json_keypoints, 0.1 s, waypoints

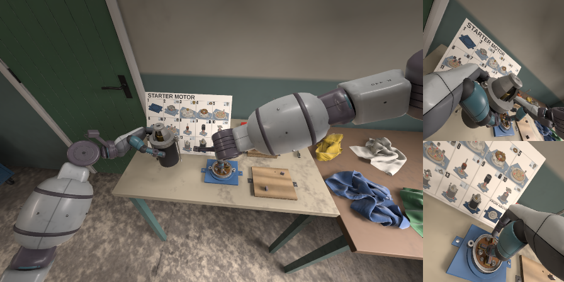R 667 2 52, 0 -1 -100, 100 -9 0, 13, tips 21 34 153, 23 81 154, 9 55 93. L 628 234 180, 3 -95 -30, -100 -5 8, 77, tips 13 -11 153, 32 -106 155, 8 -110 155. Base. Camera 207 8 610, 72 7 -69, 9 -100 0
{"right": {"points": [667.2, 2.8, 171.9, 650.6, 3.2, 51.8, 683.8, 0.2, 51.9], "thumb": [21.2, 34.2, 152.9], "index": [23.0, 81.3, 154.3], "middle": [8.9, 54.6, 93.2]}, "left": {"points": [624.8, 348.6, 215.6, 579.7, 231.6, 183.7, 675.9, 236.6, 176.1], "thumb": [12.6, -10.9, 152.8], "index": [32.2, -106.4, 154.7], "middle": [7.9, -109.5, 155.1]}, "base": [0.0, 0.0, 0.000]}

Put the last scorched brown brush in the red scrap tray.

{"right": {"points": [651.3, 3.9, 172.7, 654.9, 2.8, 52.3, 674.7, 1.0, 54.6], "thumb": [21.4, 40.6, 153.5], "index": [23.0, 78.3, 154.8], "middle": [8.8, 54.9, 92.8]}, "left": {"points": [622.9, 349.0, 218.6, 585.2, 232.2, 186.3, 667.1, 236.4, 180.4], "thumb": [24.6, -56.9, 144.4], "index": [31.5, -82.4, 152.6], "middle": [8.1, -83.5, 150.2]}, "base": [0.3, -0.4, -0.001]}
